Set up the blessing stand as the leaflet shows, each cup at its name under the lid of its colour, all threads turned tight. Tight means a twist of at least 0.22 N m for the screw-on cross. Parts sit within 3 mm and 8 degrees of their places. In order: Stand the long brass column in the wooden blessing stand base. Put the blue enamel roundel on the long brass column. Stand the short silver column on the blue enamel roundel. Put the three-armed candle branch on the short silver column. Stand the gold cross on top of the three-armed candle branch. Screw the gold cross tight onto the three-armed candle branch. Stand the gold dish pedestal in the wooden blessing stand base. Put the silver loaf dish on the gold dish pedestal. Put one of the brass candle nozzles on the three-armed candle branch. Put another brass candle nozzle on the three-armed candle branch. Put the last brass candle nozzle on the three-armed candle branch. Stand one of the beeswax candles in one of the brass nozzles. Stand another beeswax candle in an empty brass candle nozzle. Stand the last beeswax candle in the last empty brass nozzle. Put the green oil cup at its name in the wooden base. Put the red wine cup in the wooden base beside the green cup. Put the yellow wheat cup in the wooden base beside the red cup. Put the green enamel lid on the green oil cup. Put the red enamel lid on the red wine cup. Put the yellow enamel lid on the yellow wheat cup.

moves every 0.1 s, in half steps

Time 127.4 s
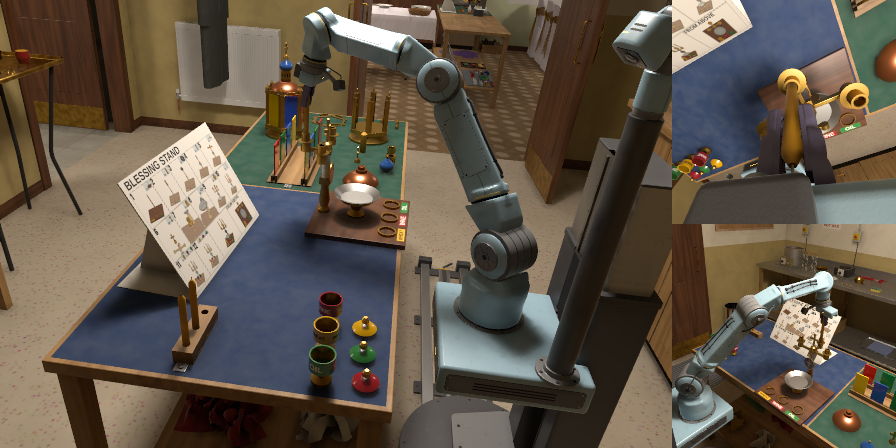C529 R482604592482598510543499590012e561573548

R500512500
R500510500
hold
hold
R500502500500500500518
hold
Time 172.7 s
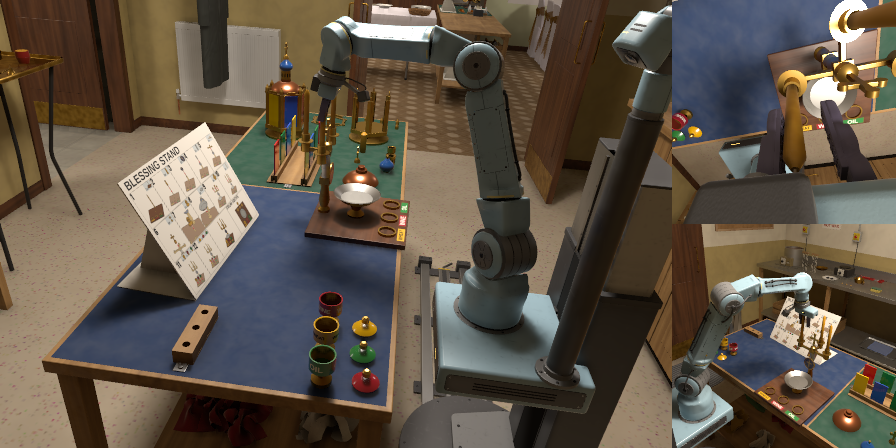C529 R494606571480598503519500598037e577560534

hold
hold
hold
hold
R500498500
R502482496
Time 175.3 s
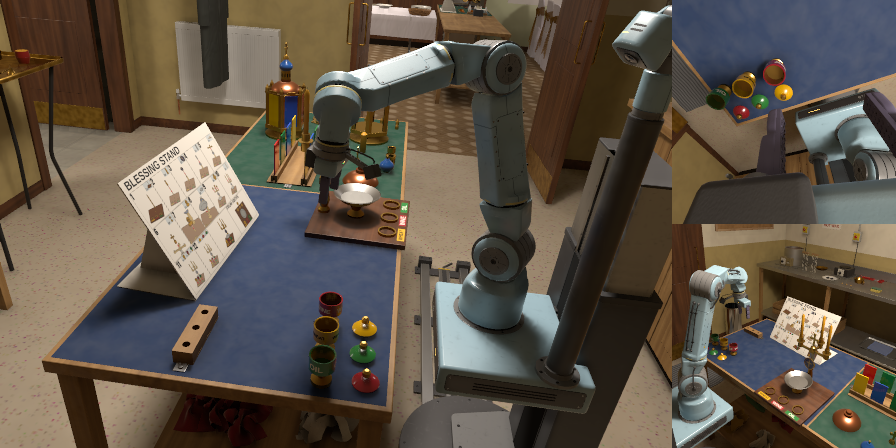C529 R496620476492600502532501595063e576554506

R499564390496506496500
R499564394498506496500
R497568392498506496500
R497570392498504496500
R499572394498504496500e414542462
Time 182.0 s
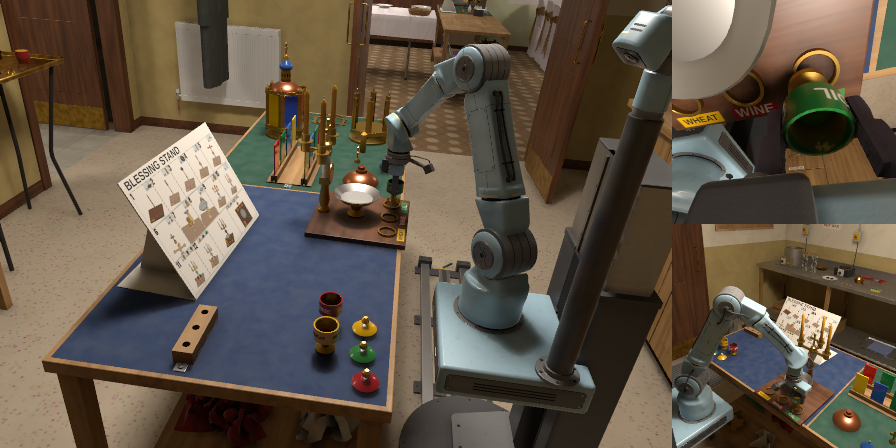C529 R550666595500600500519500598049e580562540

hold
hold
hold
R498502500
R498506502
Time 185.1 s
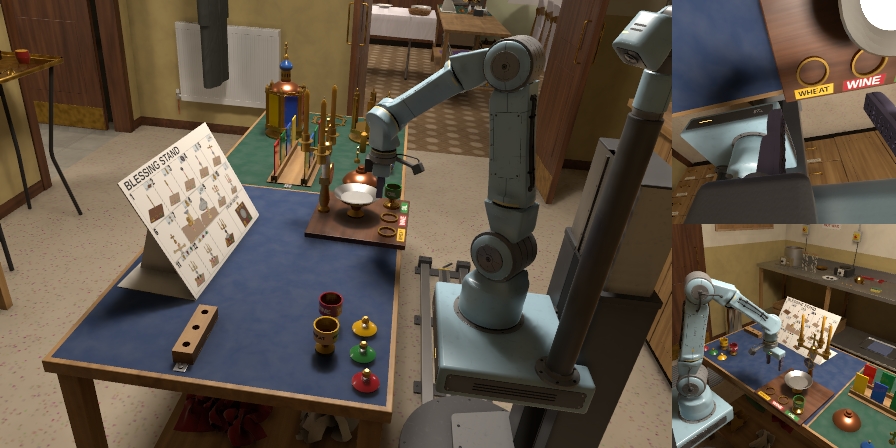C529 R533648549501600500518500598064e588552509

R459500385
R459502387
R459504387
R459504385
R459508385
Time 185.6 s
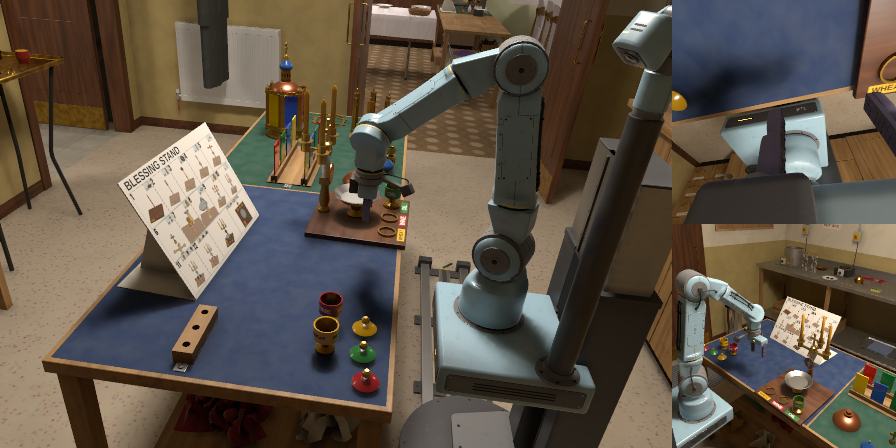C529 R522649518501600501517499598064e587552503

R459510387498498502500
R459512389
R459516387
R459518387
R461522389500498500500
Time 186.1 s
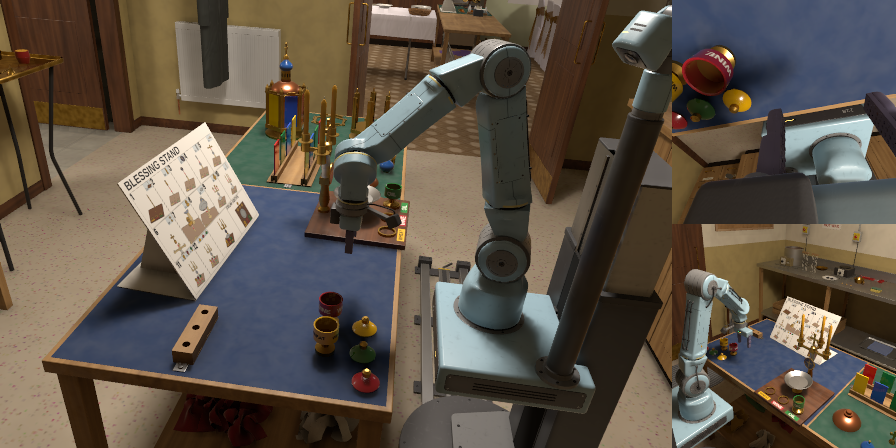C529 R511653486500600500517500599064e576554502

R461526391e422524493
R465534399
R469538416
R480538443
R488534467
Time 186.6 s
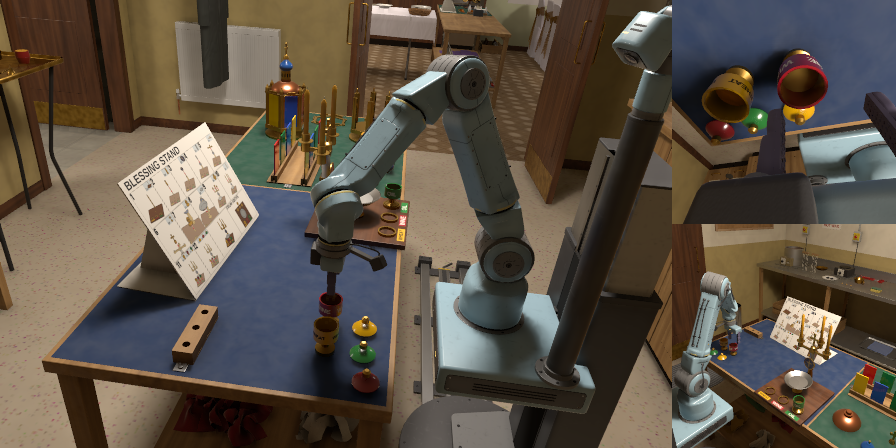C529 R502662462500600500516499599064e556561497

R495520488
R498506498
hold
R500500500
R500504500
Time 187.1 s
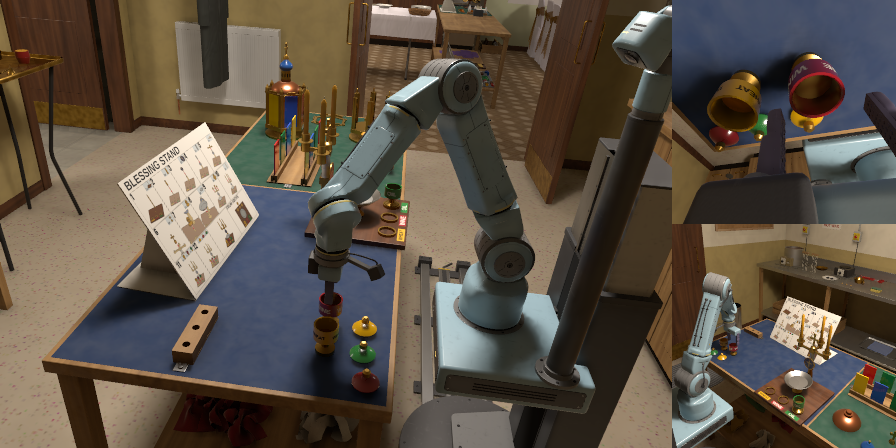C529 R501664460500600500516500599064e554562496

R500514500
R500526502
R502538502
R502542502
R500534504
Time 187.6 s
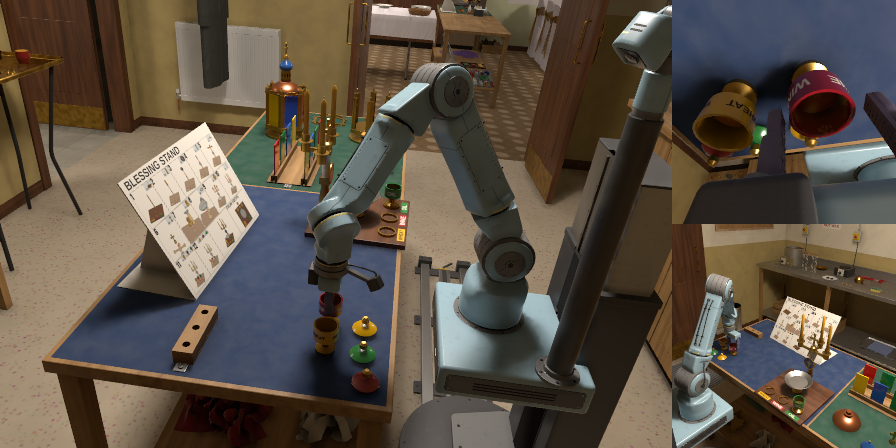C529 R502672460500600500516500599064e549564496

R499524508
R502510504
hold
hold
hold
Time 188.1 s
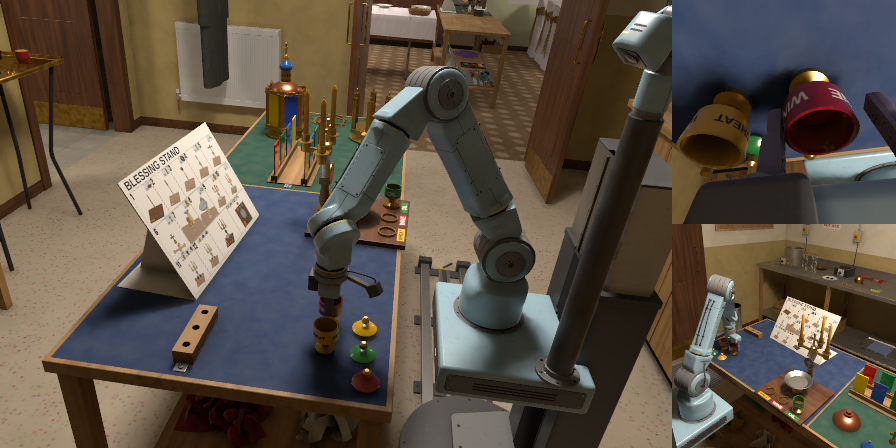C529 R502675461500600500516500599064e548565495

R500500500500500500476
hold
hold
hold
hold
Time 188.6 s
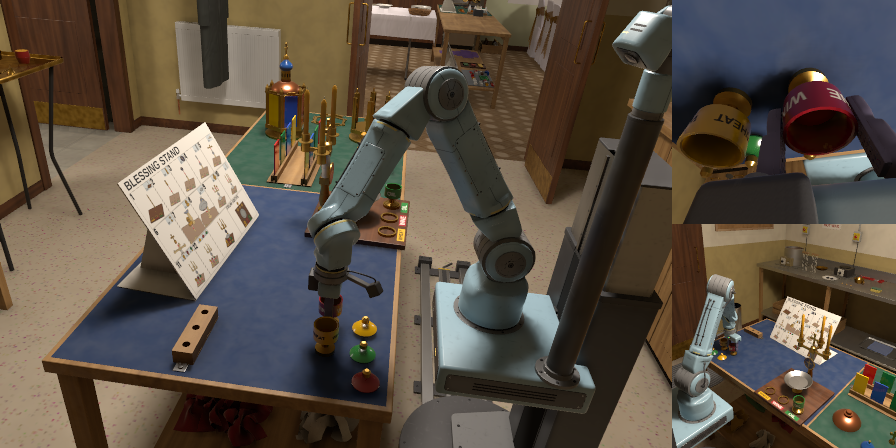C529 R502675461500600500516500599049e548565495

hold
R500498502
R503486512
R510470527
R520458555
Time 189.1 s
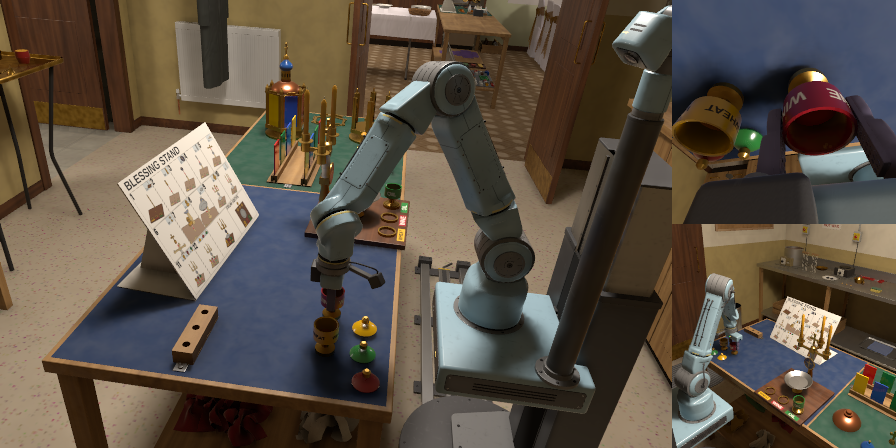C529 R503671466500600500516500599049e551563497

R531458578
R538458599
R543462607
R545470609
R545474609500502500500
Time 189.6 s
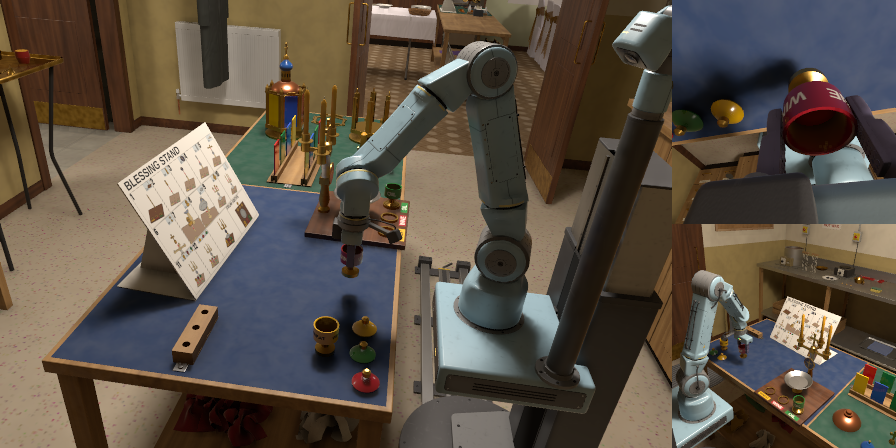C529 R514661493500600500516500599049e572555505

R547478611
R547484611
R547488613
R547492615502502498500
R547496613
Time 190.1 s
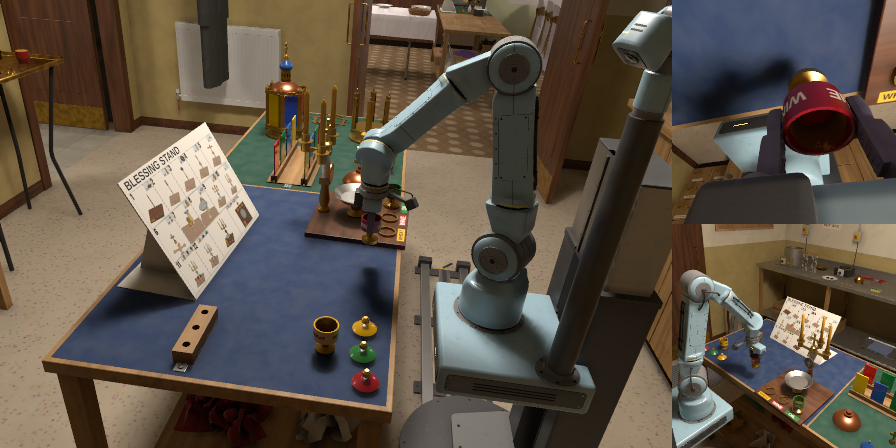C529 R527657524500600500517500598049e586552505

R547500613
R545506613500502500500
R543510615
R540516617
R539520615e488512563
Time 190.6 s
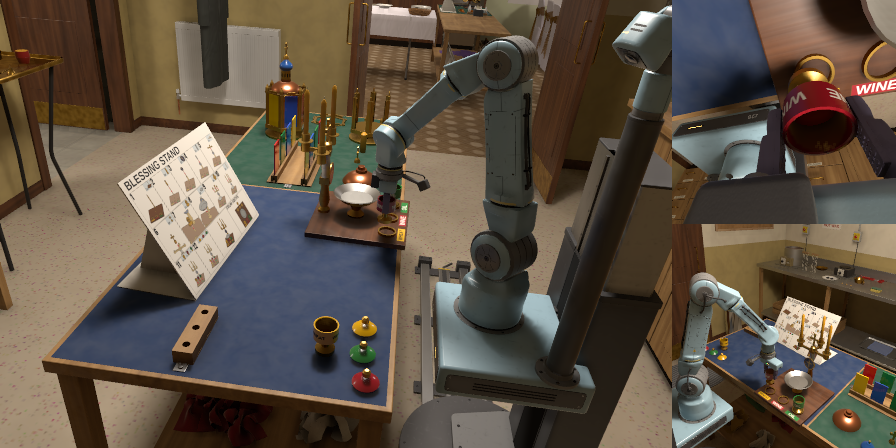C529 R540660555500600499518501598049e585553514

R533526606
R528530596
R519528573
R511520551
R504510524
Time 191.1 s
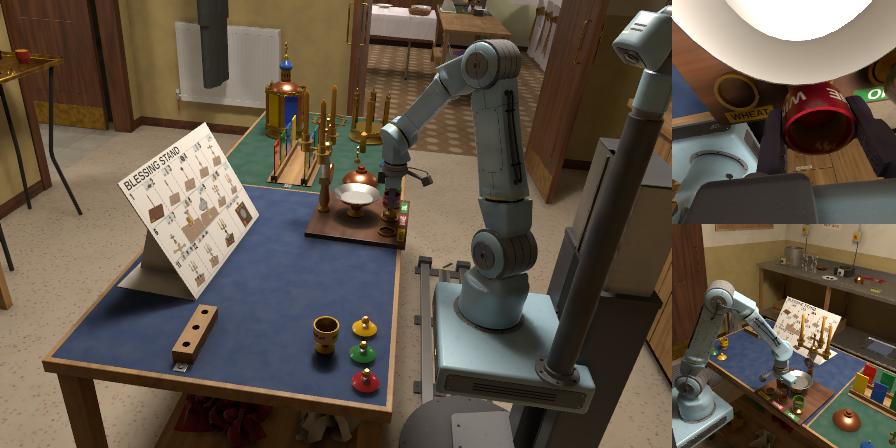C529 R546667575500600500518500598049e582557530

hold
hold
hold
R498500500
R498504500
R500508500
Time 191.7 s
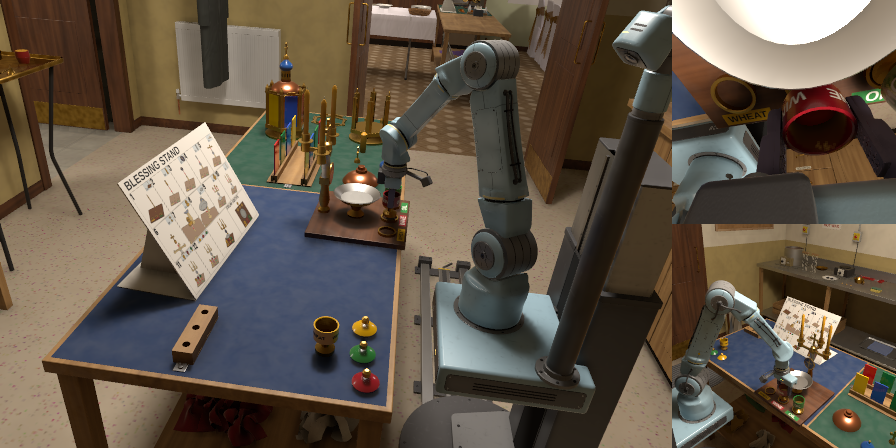C529 R545667575500600500518500598049e582558531

R500510500
R500510500
R500512500
R500512500
hold
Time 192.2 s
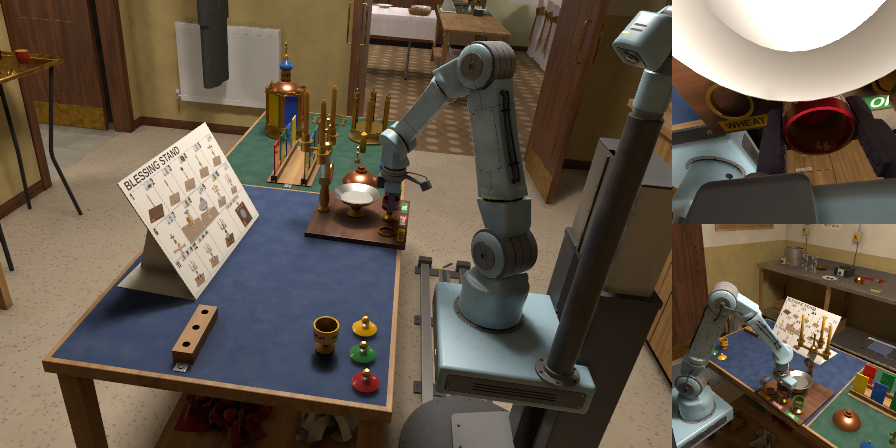C529 R546670575500600500518500598049e581559533

R500502500
hold
hold
R500500500
hold
hold
hold
R500500500500500500515
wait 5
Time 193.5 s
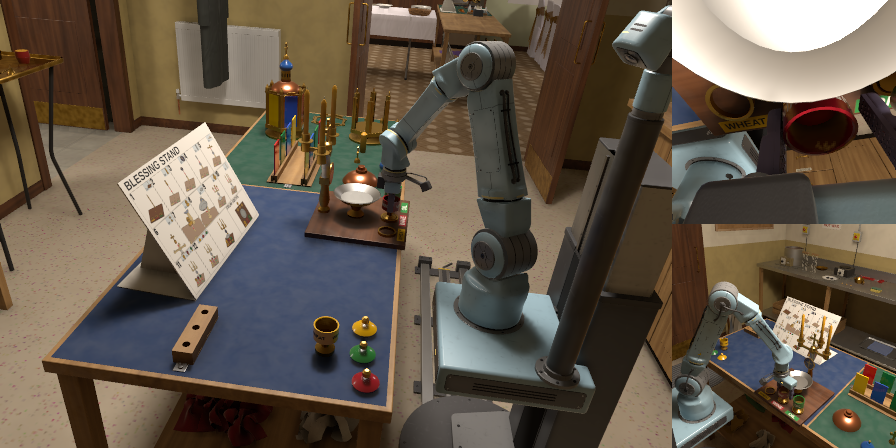C529 R546670575500600500518500598064e581559533

R500498500
R498484496
R498466494
R499450490
R495438484
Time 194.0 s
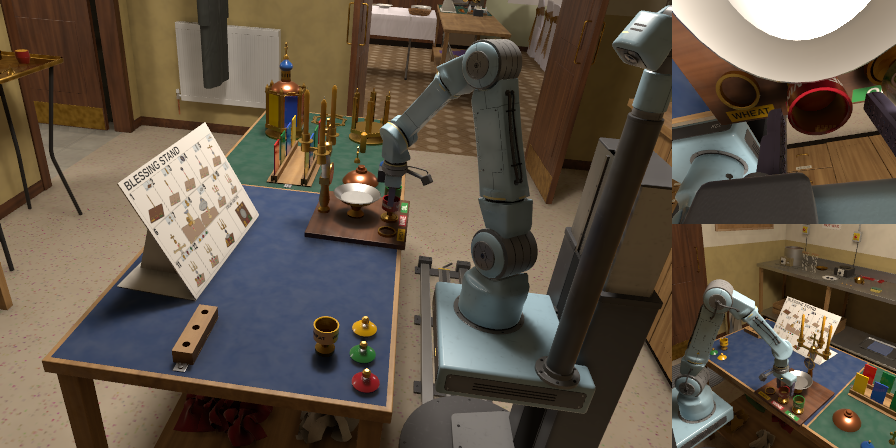C529 R545664574500600500518500598064e583557528

R485438455
R473444424
R468460404
R465474393
R461482387
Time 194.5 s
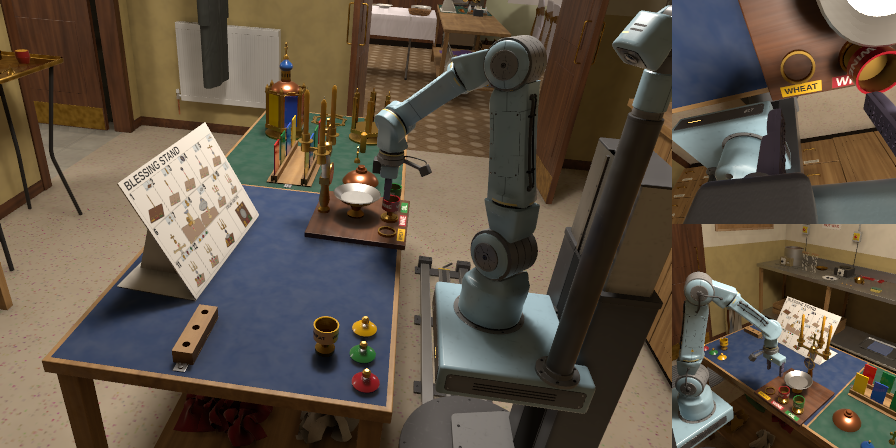C529 R539651557500600500518500598064e589552510

R461486387498498500500
R461490385
R461494385
R461498387
R459500385
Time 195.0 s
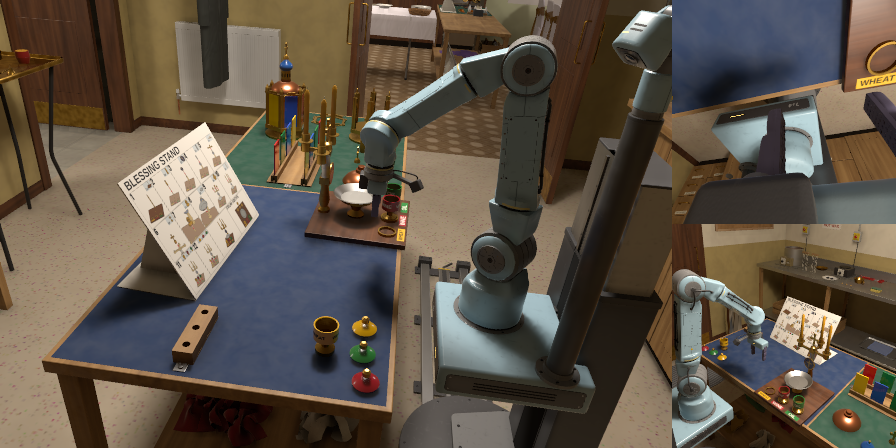C529 R527648522500600500518500598064e592551501

R461502387500498500500
R461504389
R459506385
R459508385
R461510387
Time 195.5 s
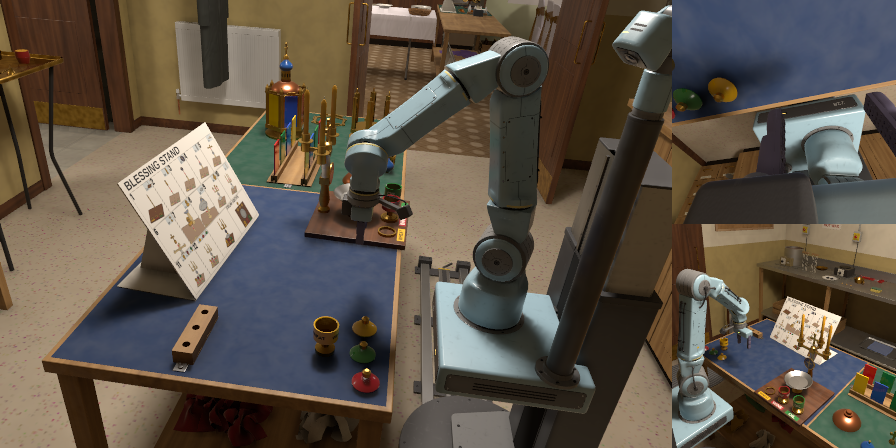C529 R517649491500600500517500599064e584552501

R461512389
R459516385e420520505
R461518389500498502500e416524496
R461522389
R463526391
